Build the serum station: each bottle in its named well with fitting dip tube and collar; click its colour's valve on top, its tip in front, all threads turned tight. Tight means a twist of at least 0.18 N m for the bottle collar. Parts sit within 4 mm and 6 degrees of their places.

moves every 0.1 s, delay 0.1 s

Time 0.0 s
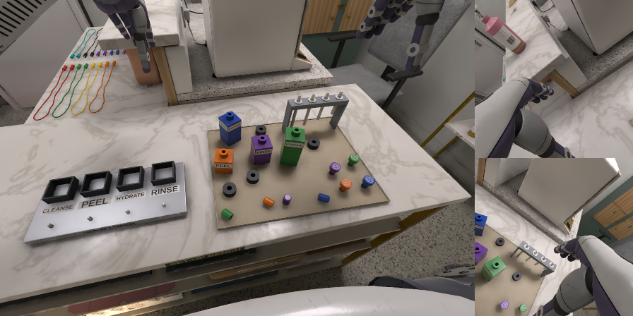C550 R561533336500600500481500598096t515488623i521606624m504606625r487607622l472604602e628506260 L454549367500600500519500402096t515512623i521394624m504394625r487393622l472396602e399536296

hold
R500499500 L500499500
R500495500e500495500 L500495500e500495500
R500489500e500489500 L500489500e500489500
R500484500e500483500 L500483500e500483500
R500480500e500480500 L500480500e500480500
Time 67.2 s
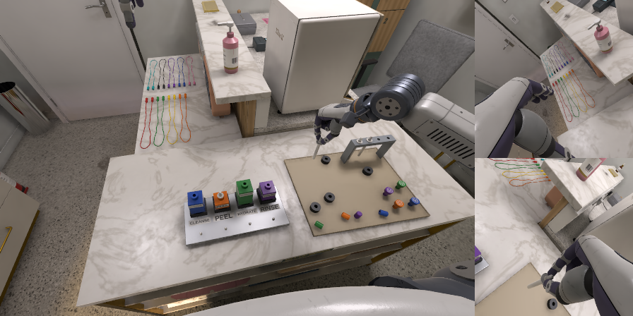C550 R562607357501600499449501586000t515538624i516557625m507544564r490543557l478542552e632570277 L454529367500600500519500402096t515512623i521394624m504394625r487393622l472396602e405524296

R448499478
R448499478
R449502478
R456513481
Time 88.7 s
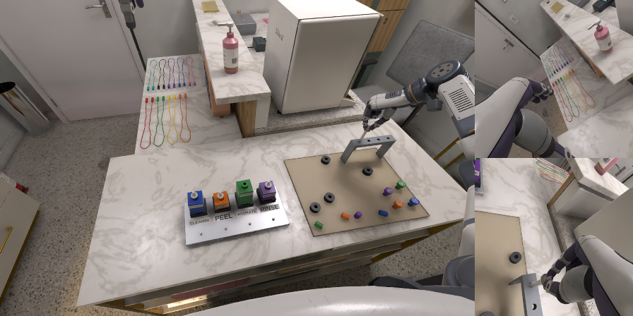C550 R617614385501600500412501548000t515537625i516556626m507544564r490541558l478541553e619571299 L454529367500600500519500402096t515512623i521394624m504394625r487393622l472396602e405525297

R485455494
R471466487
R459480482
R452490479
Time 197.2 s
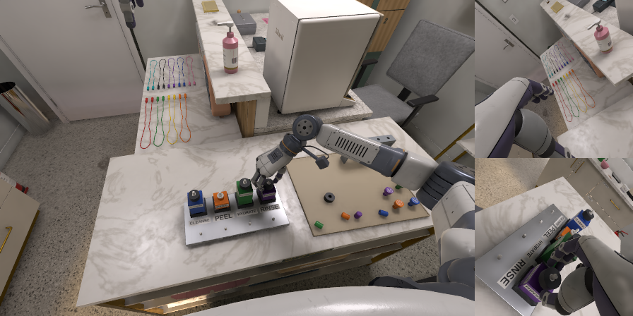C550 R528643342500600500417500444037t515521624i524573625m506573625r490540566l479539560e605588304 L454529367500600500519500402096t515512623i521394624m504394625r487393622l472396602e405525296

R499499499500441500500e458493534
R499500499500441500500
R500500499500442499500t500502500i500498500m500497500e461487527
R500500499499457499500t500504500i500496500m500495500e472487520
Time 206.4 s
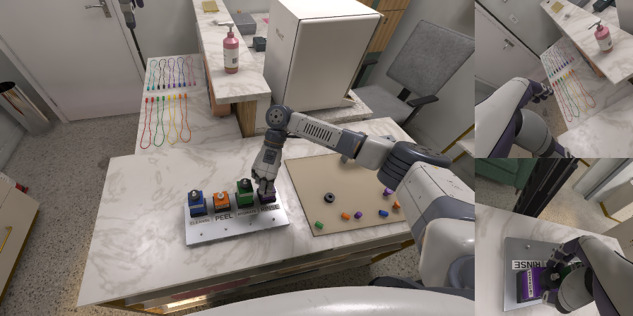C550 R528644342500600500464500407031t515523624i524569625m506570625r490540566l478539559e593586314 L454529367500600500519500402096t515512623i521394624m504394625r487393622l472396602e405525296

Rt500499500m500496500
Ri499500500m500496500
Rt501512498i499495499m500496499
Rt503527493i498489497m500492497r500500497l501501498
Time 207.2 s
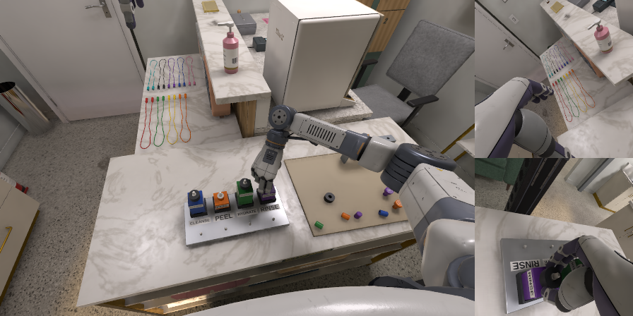C550 R528644342500600500448500415025t514526624i524567625m507567625r490540563l479540556e595586313 L454529367500600500519500402096t515512623i521394624m504394625r487393622l472396602e405525296

R501501500500557501500t504530489i498483494m499486494r500500497l500500498e542497469
R500501501500557501500t505533487i497482494m500484494r500500497l500500498
R500501501500556500500t505534486i497481494m500484493l500501498
R500500501500553500500r500501498l500501498
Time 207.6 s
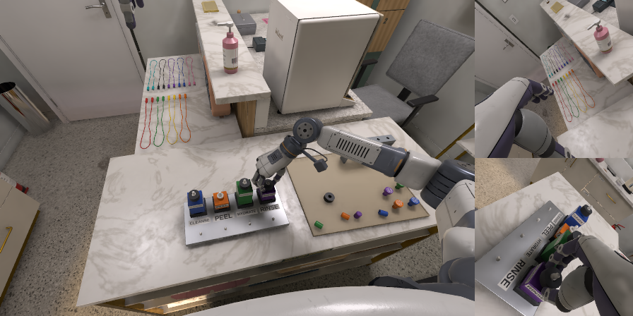C550 R528644342501600500401501487025t514527624i524566625m507567625r490540559l479540553e613585298 L454529367500600500519500402096t515512623i521394624m504394625r487393622l472396602e405525297

R500500500501550501500l500501498e520501474
R500500500501548501500e510518471
R499501500500548501500t506534486r499501499l500501499e498537467
R500500501500544500500e491540471
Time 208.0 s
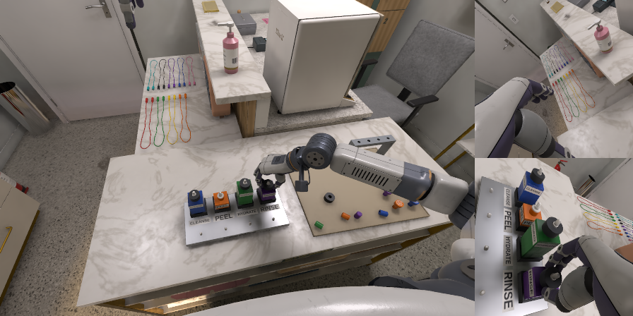C550 R528644342500600500415500553024t513527624i525566625m507567625r490541557l478542552e618591287 L454529367500600500519500402096t515512623i521394624m504394625r487393622l472396602e405525296

R501500501500528500500
Rr500501499
hold
hold
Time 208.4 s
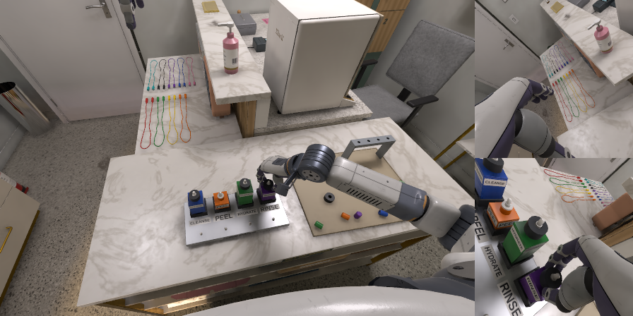C550 R528644342499600500430500572024t512527624i525565625m507567625r490542556l478542551e616597282 L454530367500600500519500402096t515512623i521394624m504394625r487393622l472396602e405525297

R500501500500514499500t509535486r500501499
R500501500500529499500
R501501500500537500500
R501500500500535500500
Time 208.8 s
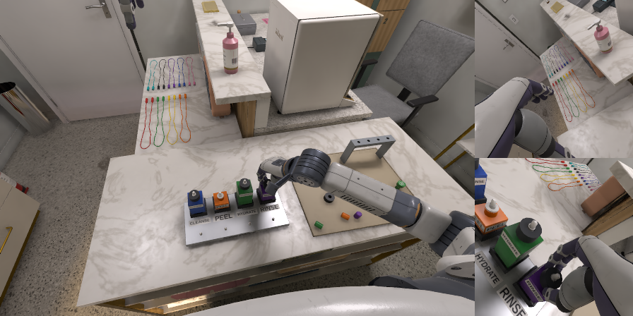C550 R528644342500600500451500587024t511527624i525565625m507567625r490543556l478542551e614601281 L454530367500600500519500402096t515512623i521394624m504394625r487393622l472396602e405525297

R501500501500523500500t513534486m498482493
R502500501500510499500
R502500501500503499500t518534486m498481492
Rt519534486m498481492
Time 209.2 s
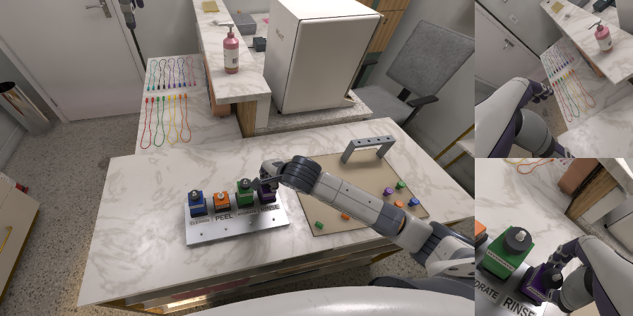C550 R528644342499600500475500597023t507528623i526564625m507568625r490543556l478542551e608609279 L454530367500600500519500402096t515512623i521394624m504394625r487393622l472396602e405525296

R502500501500500499500t516527491i496487495m498485494
R502500501500497499500t505509499i498496499m499495499
R501500500500494500500t499499500i500501500m500501500
Rt500497500i500503500m501503500
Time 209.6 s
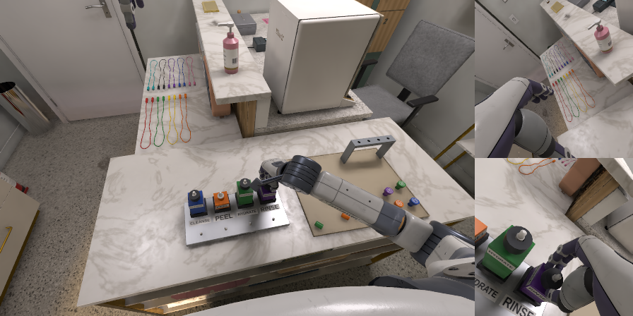C550 R528644342500600500471500596026t506526624i525564625m507568625r490543556l478542551e608608279 L454530367500600500519500402096t515512623i521394624m504394625r487393622l472396602e405525296

R501501500t500496499i501505500m501505500
Rt505489500i500514500m500512500r500498504l500498503
R499498500500499500500t507490501i498512500m499508500r500499504l500499503
R499485500t507494501i498507500m499503500r500498507l500499504
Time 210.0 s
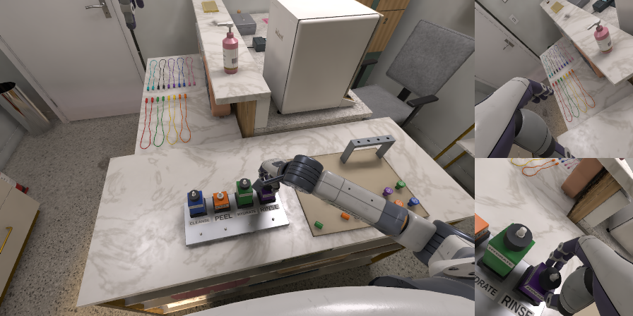C550 R528644342499600500469500595046t510517624i526577625m507579625r490541559l478541553e609607279 L454530367500600500519500402096t515512623i521394624m504394625r487393622l472396602e405525296

R501471500500499500500t504499501l501497504
R505467500500495500500t502501500r500500504l501498504
R511474500500490499500r500500502
R521490500499485499500t501501500r500500502
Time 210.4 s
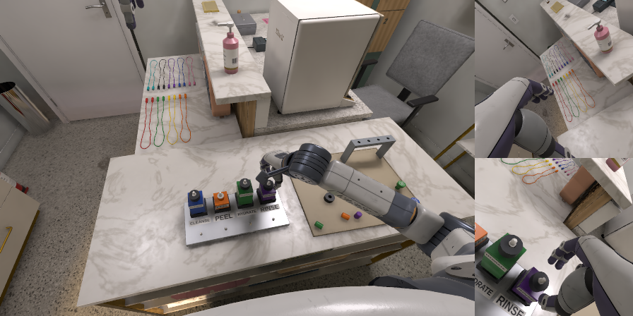C550 R529634342500600500465499594047t514516624i524578625m507577625r490541564l479539558e610604282 L454530367500600500519500402096t515512623i521394624m504394625r487393622l472396602e405525296

R531502500499482500500r500500502l500500502
R537511499499480501500
R538512499500480501500r500500501
R539513500500480500500
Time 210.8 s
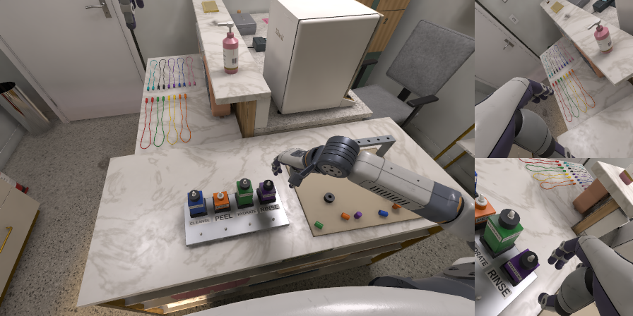C550 R543635342500600500439500579046t515516625i524578625m507577625r490541566l478539560e626586275 L454530367500600500519500402096t515512623i521394624m504394625r487393622l472396602e405525296

R538513500500480500500
R538513500500479500500
R538513499500479500500
R538512500500480500500
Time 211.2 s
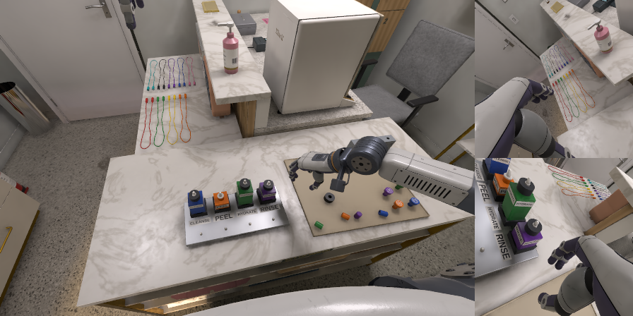C550 R557640341500600500421501561046t515516625i524578625m507577625r490540566l478539560e633574272 L454530367500600500519500402096t515512623i521394624m504394625r487393622l472396602e405525296

R538513499500480500500
R538513499500479501500
R537513499500479501500
R535517499500480500500
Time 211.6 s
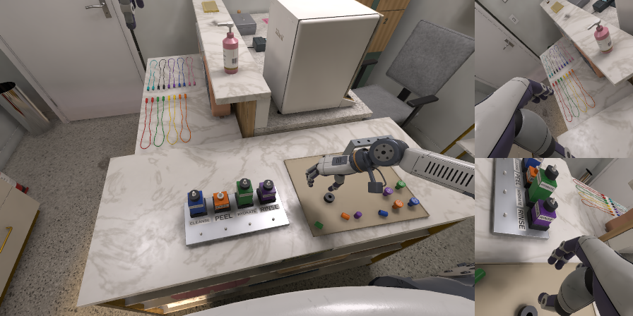C550 R573645341500600500407500536046t515516625i524578625m507577625r490540566l478539560e635567270 L454530367500600500519500402096t515512623i521394624m504394625r487393622l472396602e405525296

R531523500500482500500
R521527499500488500500
R509526500500494500500
R502517500
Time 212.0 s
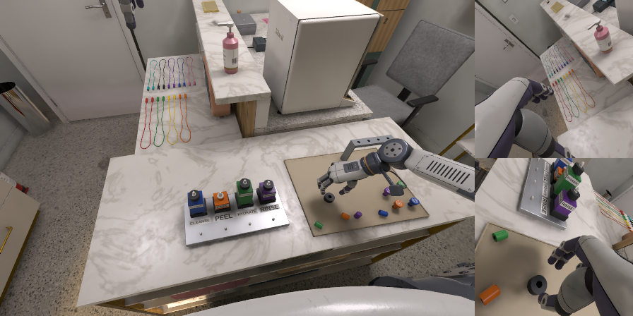C550 R584655341499600500401499516046t515516625i524578625m507577625r490540566l478539560e634573270 L454530367500600500519500402096t515512623i521394624m504394625r487393622l472396602e405525296

hold
hold
hold
R501507500
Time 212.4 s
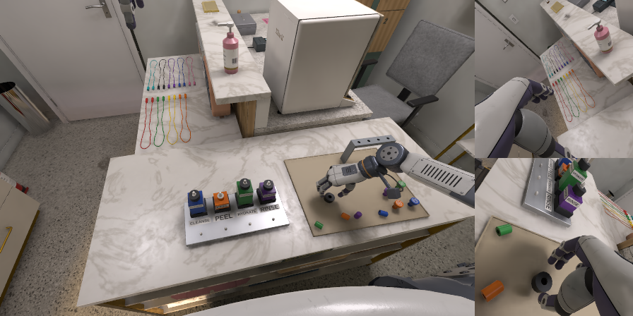C550 R584657341500600500401500516046t515516625i524578625m507577625r490540566l478539560e633576271 L454530367500600500519500402096t515512623i521394624m504394625r487393622l472396602e405525296

R501513499t500505500i499495500m499495500
R500516499
R500513500500500499500t500505500i500495500m500495500
R500508500t500504500i500495500m500495500
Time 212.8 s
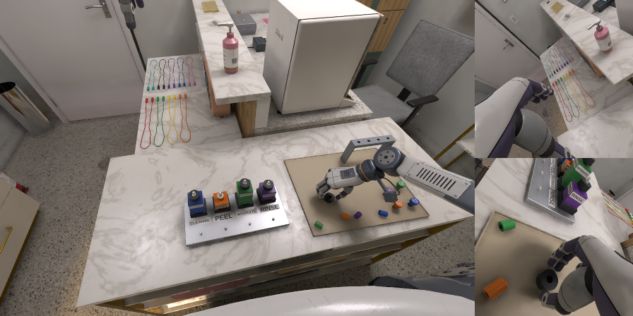C550 R584662341500600500401500516038t515520625i523573625m506573625r490540566l478539560e632579271 L454530367500600500519500402096t515512623i521394624m504394625r487393622l472396602e405525296

Rt500504500i500495500m500495500
Rt500504500i500495500m500495500
R500500500t500505500i500495500m500495500
Rt500500499i500499500m500495500
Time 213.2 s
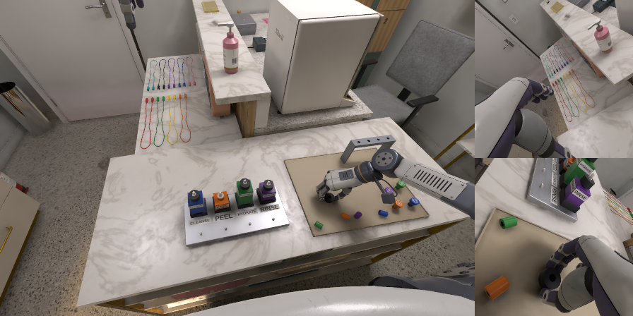C550 R584664341501600500401501516029t515524625i524568626m506567626r490540566l478539560e631580271 L454530367500600500519500402096t515512623i521394624m504394625r487393622l472396602e405525296

Rt500505499i500498499m500498499
Rt501512497i499495499m500496498r500500497l501501498
Rt502519495i499493498m500494497
R500498500t502519495i499492498m500493497r500500497l501500497
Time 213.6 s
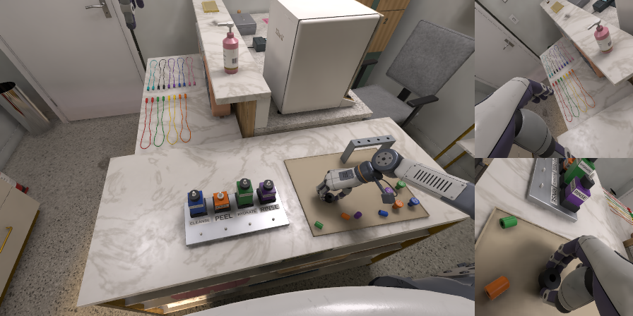C550 R584664341501600500401501516027t515525624i524568625m506567625r490540564l479540558e631580271 L454530367500600500519500402096t515512623i521394624m504394625r487393622l472396602e405525296

R500485500500499500500i499491498m500492497r500500497l501500497
R498471500500497500500t501517496r500500497
R491462500500491500500r500500497l500500498
R481460498500485500500r500500497l500500498
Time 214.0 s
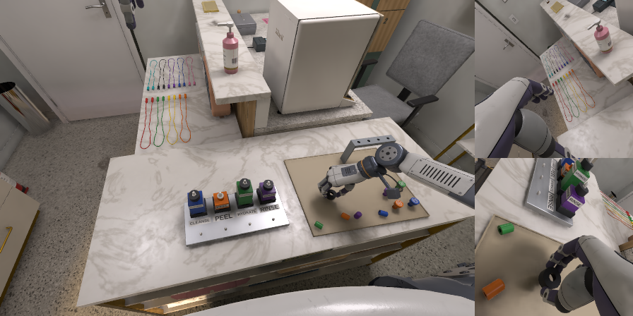C550 R583654340501600500401501510026t515526624i524568626m507567625r490540561l479539555e633575271 L454530367500600500519500402096t515512623i521394624m504394625r487393622l472396602e405525296

R467466498500482500500
R455475497500482500500r500501497l500501498
R449481496499482500500
R448482496499482500500
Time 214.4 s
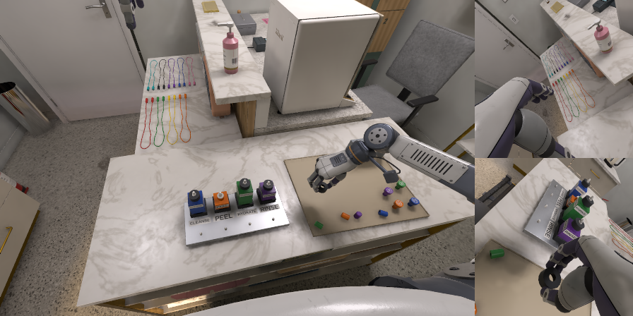C550 R567642339501600500401501484026t515526624i524568626m507567625r490541558l479540553e629580277 L454530367500600500519500402096t515512623i521394624m504394625r487393622l472396602e405525296

R448483496500482500500r499501499l500501498
R448484496500483500500
R447483496500483501500e470517532
R447483496500483501500r500501499
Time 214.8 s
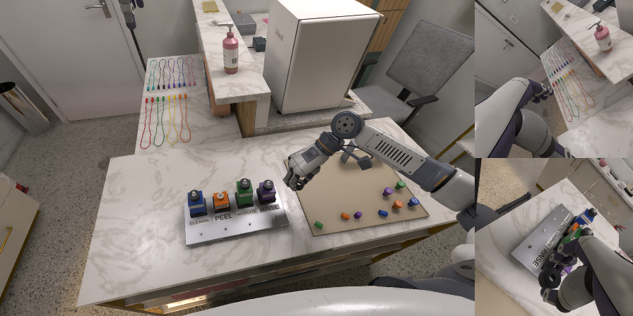C550 R545635338501600501408501460026t515526624i524568626m507567625r490542557l478541551e618588289 L454530367500600500519500402096t515512623i521394624m504394625r487393622l472396602e405525296

R448483496500483500500
R448483496499483500500
R448483496499483500500
R447483496500482500500
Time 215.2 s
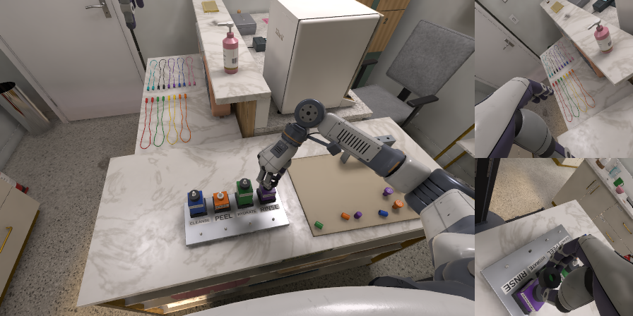C550 R526629337500600500419500441026t515526624i524568626m507567625r490542556l478541551e606592300 L454529367500600500519500402096t515512623i521394624m504394625r487393622l472396602e405525296

R448483496500482500500
R448483496500483500500
R447488496500483500500
R449497496500483500500
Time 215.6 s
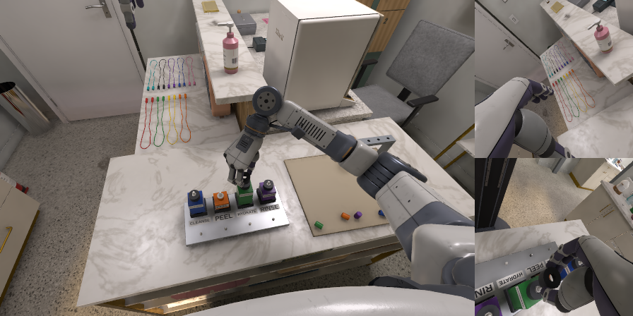C550 R502622335501600501439501421026t515526624i524568626m507567625r490542556l478541551e580593316 L454529367500600500519500402096t515512623i521394624m504394625r487393622l472396602e405525296

R459516496500486500500
R472533497500491501500
R486537499500495501500
R496530500
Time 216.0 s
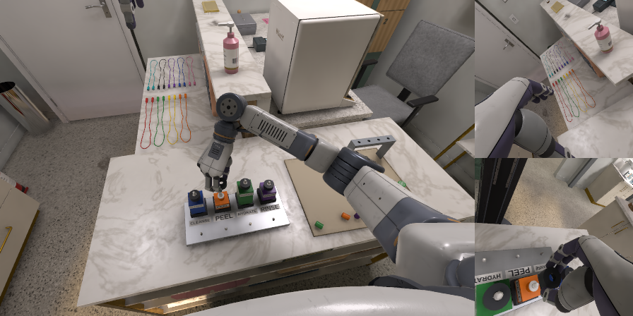C550 R489632334501600500452500413026t515526624i524568626m507567625r490542556l478541551e566596317 L454530367500600500519500402096t515512623i521394624m504394625r487393622l472396602e405525296

R500517500
hold
hold
hold
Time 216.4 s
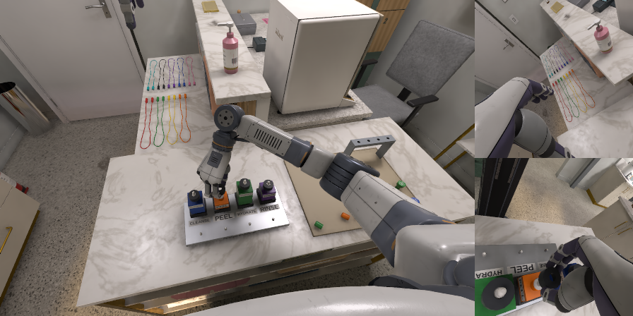C550 R489636334500600500452500412026t515526624i524568626m507567625r490542556l478541551e565597316 L454529367500600500519500402096t515512623i521394624m504394625r487393622l472396602e405525296

hold
R500504501
R500509502
R499512501
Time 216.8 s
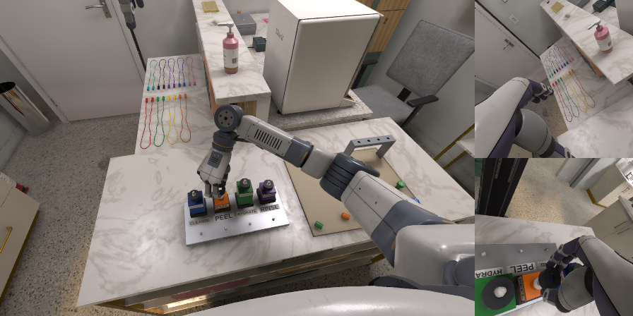C550 R489637334500600500452500412026t515526624i524568626m507567625r490542556l478541551e565598316 L454530367500600500519500402096t515512623i521394624m504394625r487393622l472396602e405525296

R499511501
R500512500
R500513500
R500511500
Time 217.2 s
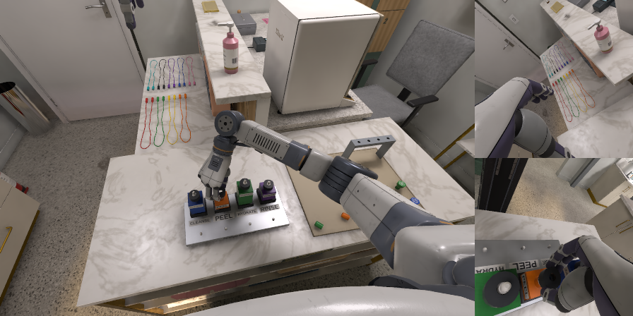C550 R489643335500600500452500412026t515526624i524568626m507567625r490542556l478541551e565599315 L454530367500600500519500402096t515512623i521394624m504394625r487393622l472396602e405525296

R500508500
R500506500
R500507500
hold
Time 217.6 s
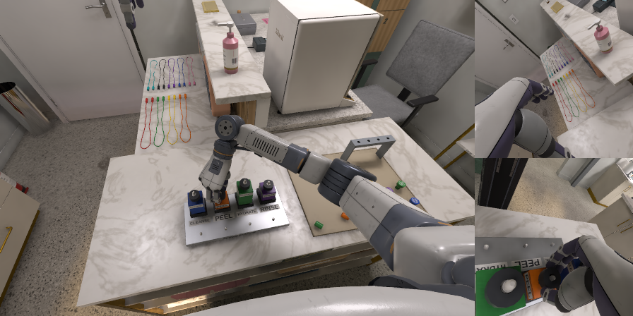C550 R489646335500600500452500412026t515526624i524567626m507566625r490542556l478541551e565600315 L454529367500600500519500402096t515512623i521394624m504394625r487393622l472396602e405525296

hold
R500503500
hold
Rt502519495i498490497m499491497r500501500
R500501500500504499500t502521494i498489497
R500499500500511500500
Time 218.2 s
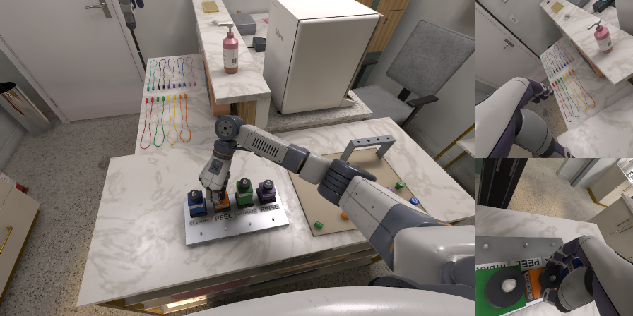C550 R488646335500600500451500413026t515526624i524567625m506566625r490543556l478541551e565600315 L454529367500600500519500402096t515512623i521394624m504394625r487393622l472396602e405525297

R500500500500527500500m500491497e524507491
R501500501500544500500
R502500501500553500500
R501500501501555501500
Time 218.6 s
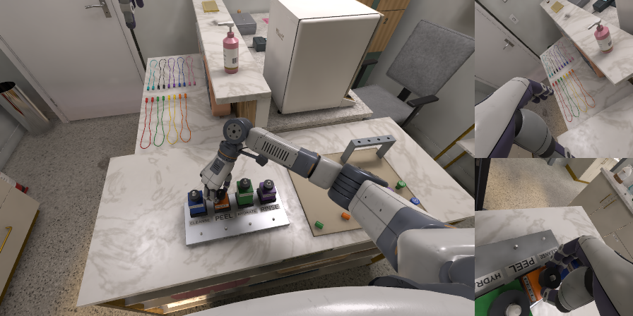C550 R489645335501600500418501442026t515526624i524567625m506566625r490543556l478541551e577604308 L454529367500600500519500402096t515512623i521394624m504394625r487393622l472396602e405525296

R501501501501555500500
R501501500501554500500e520518470
R501501500500554500500
R501501500500555501500
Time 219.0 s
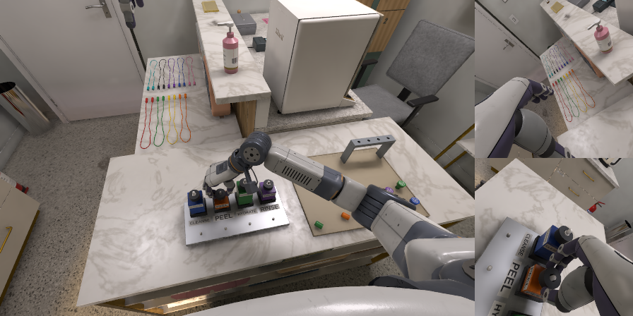C550 R489645335501600500401501515026t515526624i524567625m506566625r490543556l478541551e585612296 L454529367500600500519500402096t515512623i521394624m504394625r487393622l472396602e405525296

R500501501501555500500
R500500501501555500500
R500500500500555500500
R500501500500555499500
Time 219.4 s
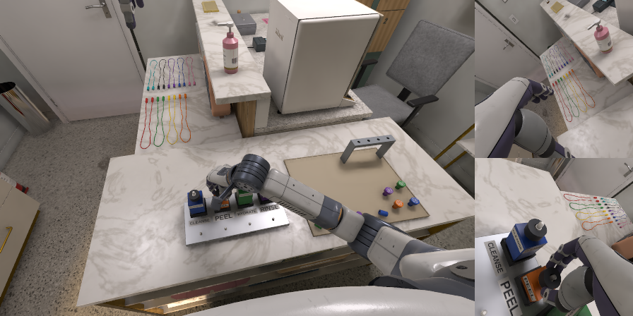C550 R489645335499600500440500580026t515526624i524567625m506566625r490543556l478541551e575623284 L454529367500600500519500402096t515512623i521394624m504394625r487393622l472396602e405525297

R500501500500556499500
R500501500500551499500t502516496i499491498m500493498
R500501500500533499500t501505499i500497499m500498499
R500501500500508498500t500499500i500501500m500501500
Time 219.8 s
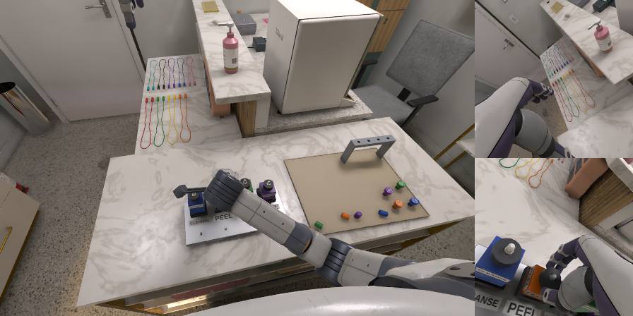C550 R489645335499600500509500600026t515526624i524567625m506566625r490543556l478541551e556629276 L454529367500600500519500402096t515512623i521394624m504394625r487393622l472396602e405525297

R500501501500478499500t500497500i500503500m500503500
R501500501500455499500t500496500i500505500m500505500
R501500501500444500500t500496500i500505500m500506500r500498503l500500503e557483524
R500500500500441500500r500497504l500499503
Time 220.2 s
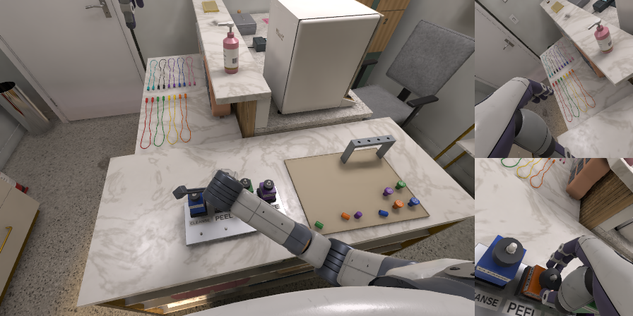C550 R489646335501600500484500599033t515522624i524570625m506569625r490543556l478541551e564628278 L454529367500600500519500402096t515512623i521394624m504394625r487393622l472396602e405525296

R499500500499441500500t500499500m500502500r500498507l501498506
R499499500499440501500l500499504
R499499500499441501500r500500504l500500503
R499499500499441501500r500500502l500500502
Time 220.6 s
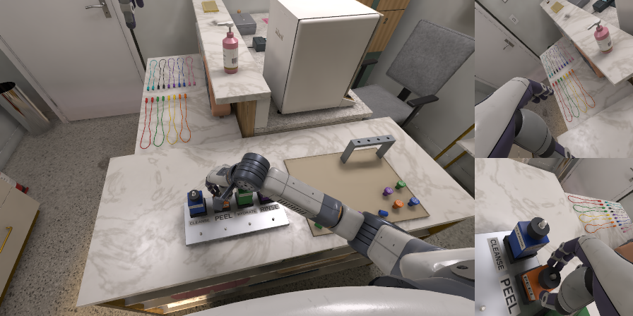C550 R489646335502600501416501555039t515520624i524574625m506573625r490540563l479539556e583617291 L454529367500600500519500402096t515512623i521394624m504394625r487393622l472396602e405525296

R499499501499442501500r500500502e493475533
R499499501499441501500r500500502
R498499499499441501500l500500501
R498498500499441500500
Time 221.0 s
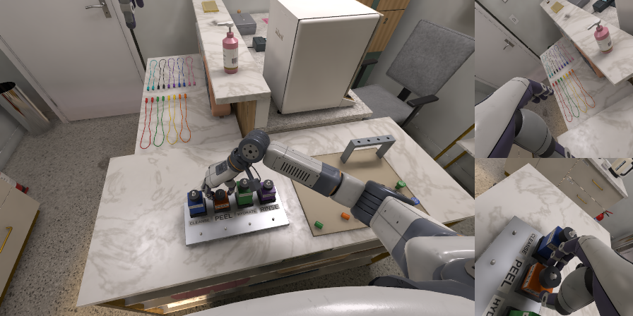C550 R489646335501600501403501476039t515520624i524574625m506573625r490540565l478539558e582606305 L454529367500600500519500402096t515512623i521394624m504394625r487393622l472396602e405525296

R499499499499441500500l501500501
R499499499499442500500
R499499499499442500500
R499499499499446499500t500505500i500495500m500495500e457474519
